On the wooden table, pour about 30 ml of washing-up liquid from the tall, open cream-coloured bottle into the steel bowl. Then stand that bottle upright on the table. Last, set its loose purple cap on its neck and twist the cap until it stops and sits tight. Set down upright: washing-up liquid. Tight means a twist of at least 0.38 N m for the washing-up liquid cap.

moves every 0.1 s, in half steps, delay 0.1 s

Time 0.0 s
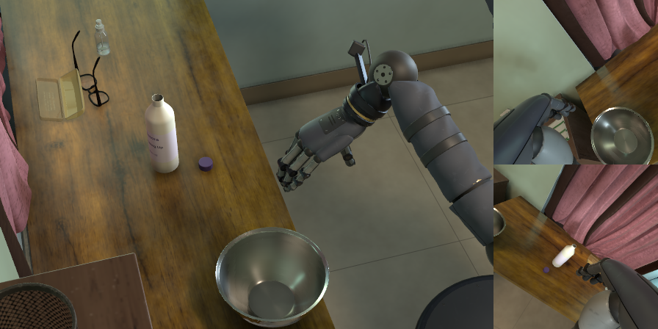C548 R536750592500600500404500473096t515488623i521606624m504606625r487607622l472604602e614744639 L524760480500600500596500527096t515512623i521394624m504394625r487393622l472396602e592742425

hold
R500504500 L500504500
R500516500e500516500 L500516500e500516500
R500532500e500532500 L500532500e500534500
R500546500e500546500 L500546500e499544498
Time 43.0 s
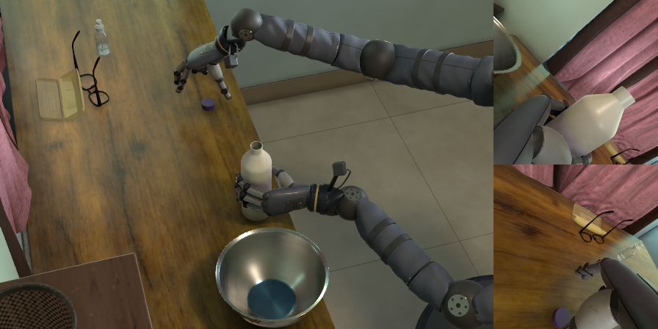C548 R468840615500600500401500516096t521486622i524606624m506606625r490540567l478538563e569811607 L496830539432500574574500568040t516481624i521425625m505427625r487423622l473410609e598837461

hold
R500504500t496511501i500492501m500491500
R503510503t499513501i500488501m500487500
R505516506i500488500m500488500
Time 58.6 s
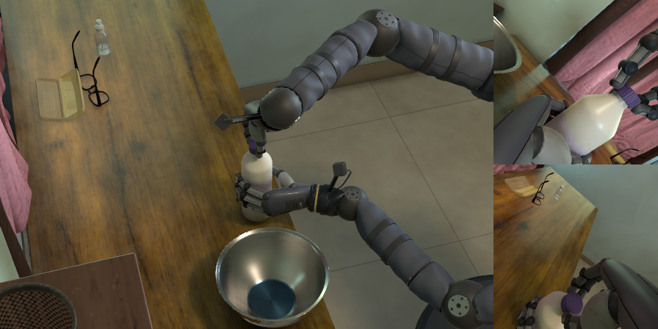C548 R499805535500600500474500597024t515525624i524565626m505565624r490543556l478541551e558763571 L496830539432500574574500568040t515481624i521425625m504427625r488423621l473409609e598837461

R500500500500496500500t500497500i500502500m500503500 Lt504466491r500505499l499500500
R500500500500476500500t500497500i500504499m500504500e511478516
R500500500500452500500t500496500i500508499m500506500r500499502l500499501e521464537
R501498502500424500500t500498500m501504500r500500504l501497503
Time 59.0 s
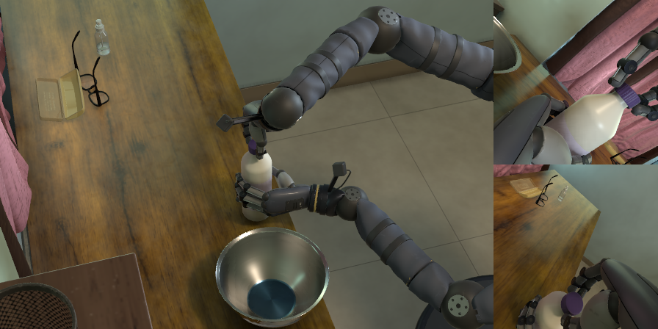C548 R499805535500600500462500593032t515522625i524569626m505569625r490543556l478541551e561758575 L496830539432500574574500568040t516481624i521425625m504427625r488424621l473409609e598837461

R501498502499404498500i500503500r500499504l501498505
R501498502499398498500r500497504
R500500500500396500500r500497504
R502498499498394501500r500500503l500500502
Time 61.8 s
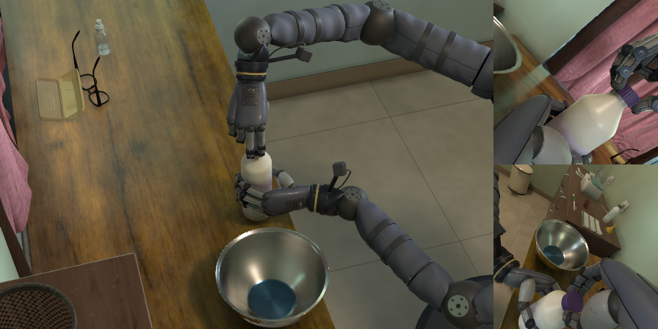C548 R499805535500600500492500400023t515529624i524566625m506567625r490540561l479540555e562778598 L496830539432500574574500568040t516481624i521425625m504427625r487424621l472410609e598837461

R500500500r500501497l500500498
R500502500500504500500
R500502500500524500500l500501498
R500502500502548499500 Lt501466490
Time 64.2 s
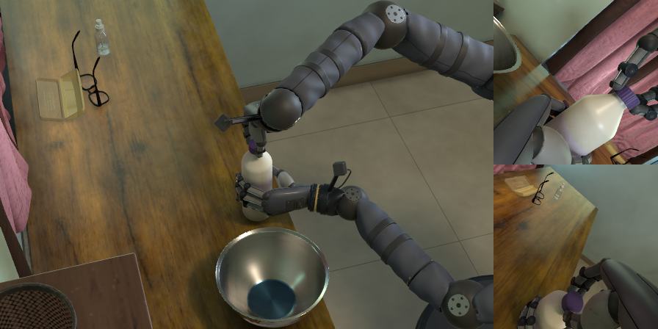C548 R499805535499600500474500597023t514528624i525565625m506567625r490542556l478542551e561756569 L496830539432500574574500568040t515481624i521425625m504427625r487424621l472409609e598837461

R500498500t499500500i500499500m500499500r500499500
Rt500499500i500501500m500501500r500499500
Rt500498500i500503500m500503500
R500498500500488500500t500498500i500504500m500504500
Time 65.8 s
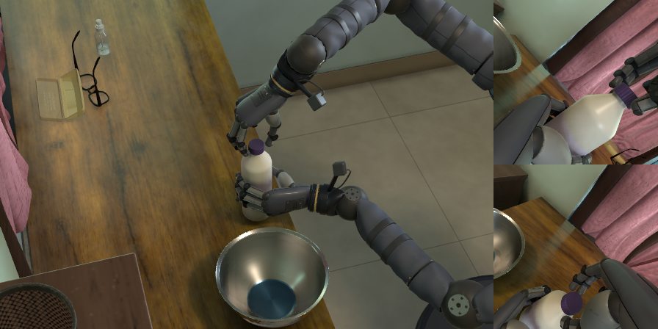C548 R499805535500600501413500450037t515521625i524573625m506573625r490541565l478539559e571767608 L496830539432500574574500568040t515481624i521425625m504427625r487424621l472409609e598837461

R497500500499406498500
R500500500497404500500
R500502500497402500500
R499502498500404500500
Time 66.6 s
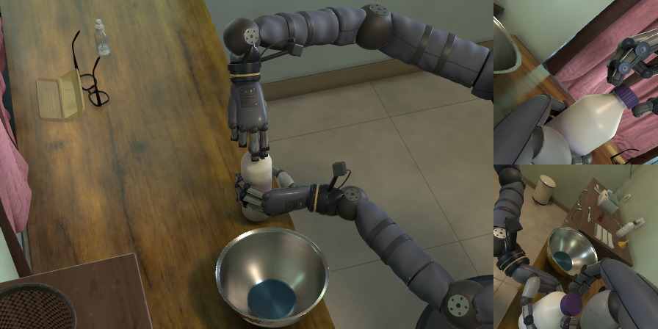C548 R499805535500600500515500401037t515521625i524573625m506573625r490541566l478539559e560776592 L496830539432500574574500568040t515481624i521425625m504427625r487424621l472409609e598837461

hold
hold
Rt500507500i500494500m500494500
Rt500510500i500490500m500491500
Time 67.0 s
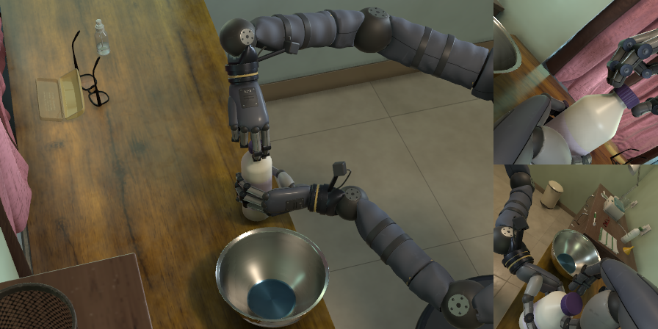C548 R499805535500600500519500402037t515521625i524573625m506573625r490541566l478539559e559776590 L496830539432500574574500568040t515481624i521425625m504427625r487424621l472409609e598837461

Rt501512498i499495499m500495499r500500499
Rt502524492i499490497m499491496r500500497l501500498
Rt504536484i498485494m499485492
Ri498483494m499483493r500500497l501501497
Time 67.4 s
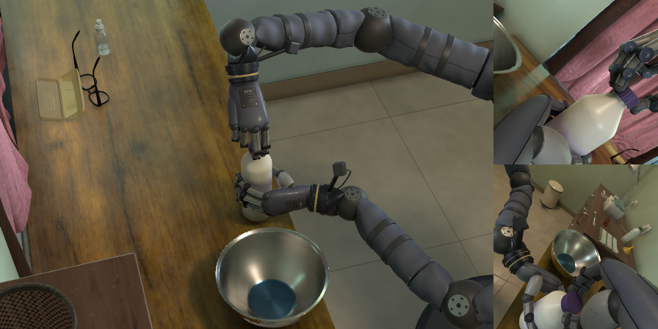C548 R499805536500600500519500402025t515527624i524567625m506568625r490541565l479539559e559776590 L496830539432500574574500568040t515481624i521425625m504427625r487424621l472409609e598837461

Rt505534485i497481494m500482493r500500497
Rl500500498
Ri497482494r500500497l500500498
Rr500500497l500500498
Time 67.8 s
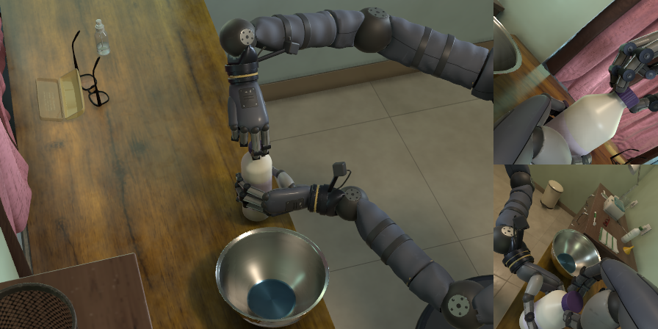C548 R499805536500600500519500402023t515529624i524566625m506567625r490541561l479540556e559776590 L496830539432500574574500568040t515481624i521425625m504427625r487424621l472409609e598837461

hold
R499500498r500501497l500501498
R499502498500506500500
R502502499500526500500
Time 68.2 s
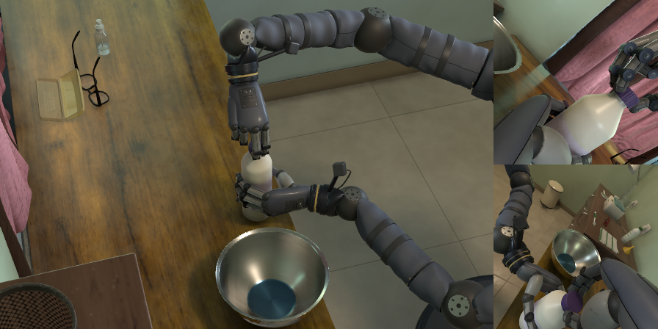C548 R499805535500600500518500402023t515528624i524566625m506567625r490541558l479540553e559776591 L496830539432500574574500568040t516481624i521425625m504427625r487424621l472409609e598837461

R500502500500550500500t504535485r499501499l500501498
R500502503501574502500e534492568
R500502500501590502500
R502502499500596500500r500501499
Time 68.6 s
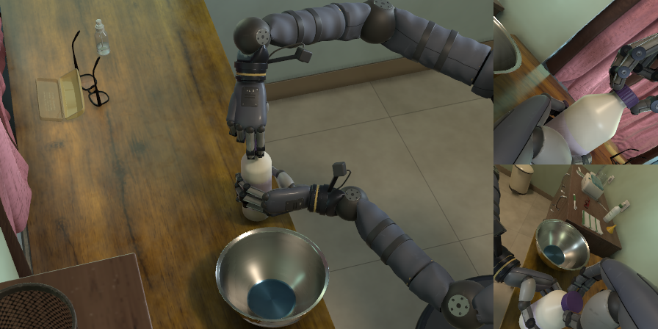C548 R499805536500600501475501403023t515528624i524566625m506567625r490542557l478542551e566775604 L496830539432500574574500568040t516481624i521425625m504427625r487424621l472409609e598837461

R499502498499594498500e530474535
R499502498498594501500
R500504500500594500500
R500504500500596500500e501462483
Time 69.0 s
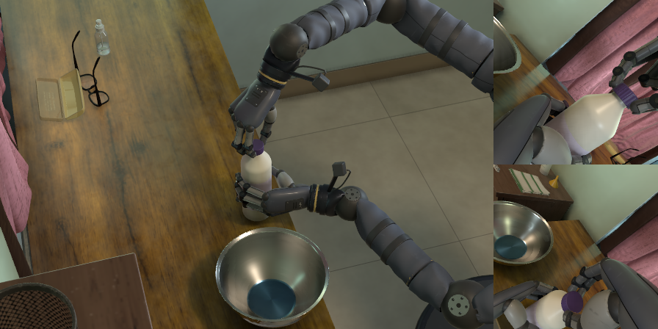C548 R499805535500600500424500435023t514528624i524566625m506567625r490543556l478542551e571770609 L496830539432500574574500568040t516481624i521425625m504427625r487424621l472409609e598837461

R497502500500594500500
R497502500500580500500
R497502500500564500500e485472458
R498502501502554499500
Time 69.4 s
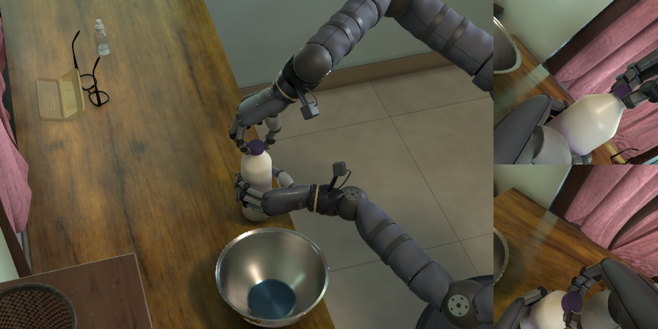C548 R499805535499600499400499496023t514528624i524566625m506567625r490543556l478542551e570763604 L496830539432500574574500568040t515481624i521425625m504427625r487424621l472409609e598837461

R498502501502552499500
R498502501502554499500
R500502500500554497500t510535485m499481492
R500502500500554497500
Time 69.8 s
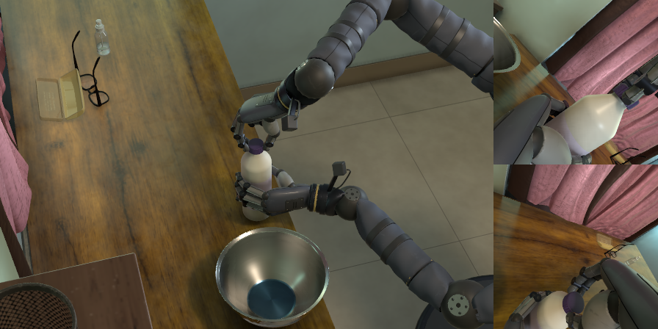C548 R499805535499600500406499534023t509529623i524565625m507568625r490543556l478542551e567759595 L496830540433500574574500567040t515481624i521425625m504427625r487424621l473409609e598837461

R500502500502550499500t515535485i497485495m498480491e485486449
R501502502502532499500
Rt518535485m497479491
R500502503500504500500
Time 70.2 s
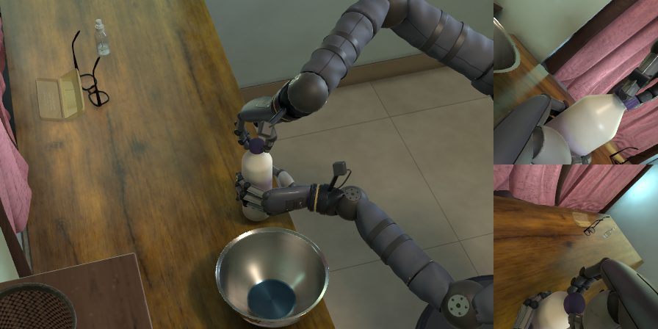C548 R499805535500600500422500563022t506529623i524564624m507569625r490543556l478542551e564757587 L496830539433500574574500567040t515481624i521425625m504427625r487424621l473409609e598837461

Rt519535484
Lt504466490m500510497r501505499
R500502500502504499500t520536484
R501502502499522498500
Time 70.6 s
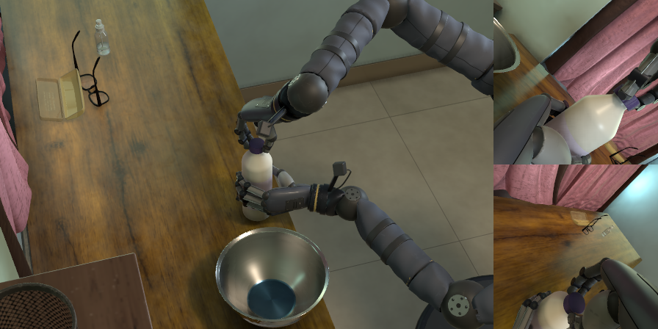C548 R499805535499600500423499563022t507529623i524564625m505568625r490543556l478542551e564757586 L496830540433500574574501567040t515481624i521425625m504427625r488424621l473409609e598837461

R501502502499542498500
R500502500502552499500t520536483i497484494
R500502500502550499500
R500502500500532500500t522536483
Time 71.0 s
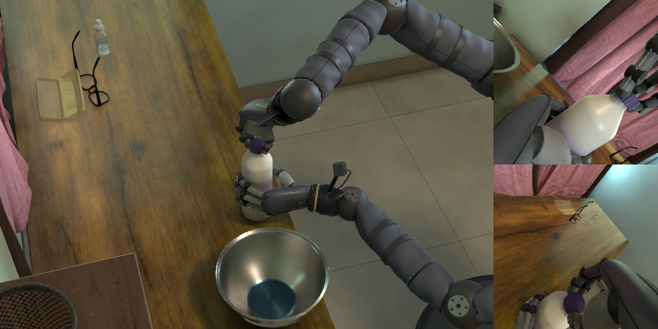C548 R499806535500600500444500583021t507529623i524563624m505568625r490543556l478542551e562757578 L496830540433500575575501567039t515481624i521425625m504428625r488424621l473409609e598837461

R501502502500514500500
hold
hold
Rt515528490i497489496m500485494
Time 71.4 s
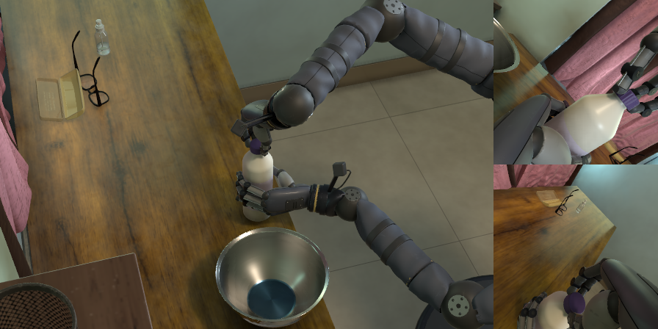C548 R499806535499600500451500587021t507529623i524563624m505568625r490543556l478542551e561758576 L496830540433500575575501567038t515480624i521426625m504429625r488425621l473408608e598837461

Rt507510498i499496499m500495498
Rt500499500i500501500m500501500
Rt501498500i500503500m500502500
Rt502497500i500504500m500503500
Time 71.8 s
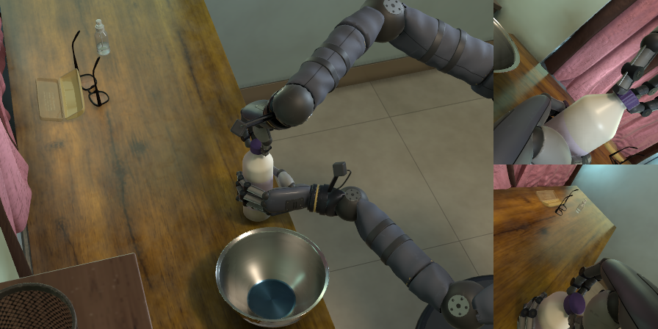C548 R499806535499600500452500588023t505527623i525563624m505568625r490543556l478542551e561758576 L496830540433500574574501567037t515480624i521426625m504429625r488425621l473408608e598837461

Rt502497500i500504500m500505500
Rt505487500i500513500m500512500r500500503l500499504
Rt508483500i499515501m501513500r500499504l500499503
Rt507487501m501508501r500498507l501498506
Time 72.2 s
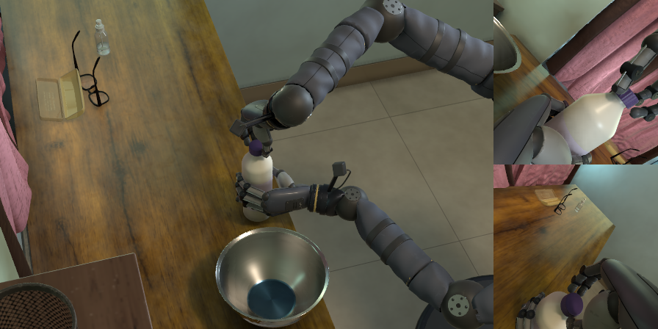C548 R499806535500600500453500588041t509518624i525573624m505577625r490543557l478541552e561758576 L496830539432500574574500568037t516480624i521426625m504429625r488425621l472409609e598837461

Rt504495501r500499504l500499503
Rt501501500r500501504
Rt501502500i500501500r500500502l500500502
R502496499m500500499r500500502
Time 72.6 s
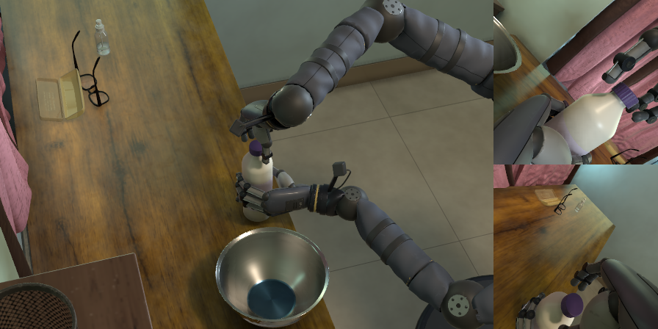C548 R499806535500600500452500588057t514510624i524581625m506582626r490541563l478540556e561758576 L496830539432500574574500568037t516480624i521426625m504429625r488425621l472409609e598837461

R502484499
R500470500r500499501l500500502e506484495
R500454500r500499501e511474491
R502442499l501500501e515466487
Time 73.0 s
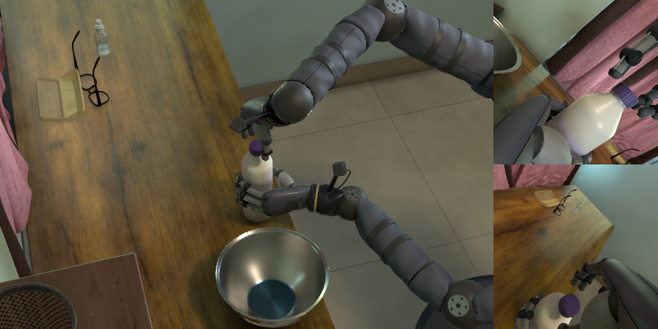C548 R499803535500600500452500588056t515511624i524582625m506582625r490541565l478540558e562756576 L496830539432500574574500568037t516480624i521426625m504429625r488425621l472409609e598837461

R502436499r500500501e518460482
R500438500r500500501e517466483
R500448500
R500464500
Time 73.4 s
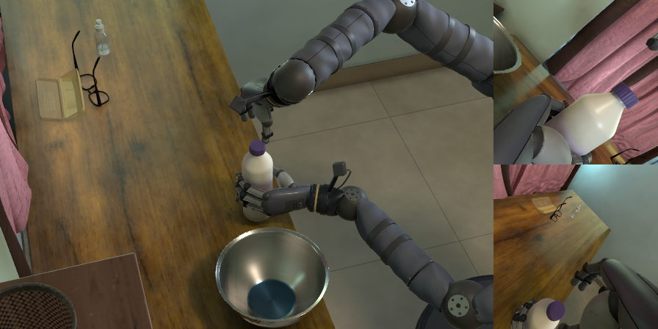C548 R499789535500600500452500588056t515511624i524582625m506582625r490540566l479540559e565749572 L496830539432500574574500568037t516480624i521426625m504429625r488425621l472409609e598837461

R500480500
hold
hold
hold
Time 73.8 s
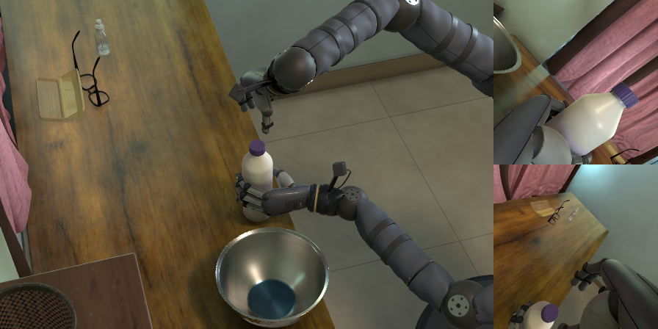C548 R499784535500600500452500588056t515511624i524582625m506582625r490540566l479540559e566747571 L496830539432500574574500568037t516480624i521426625m504429625r488425621l472409609e598837461

Lt501483497i499509499m500504499r500502500
Lt501500500i500501500m500501500r500501500
Lt500501500i500499500m500498500r500498500l500499499
Lt500502500i500498500m500497500r500497500l500497499
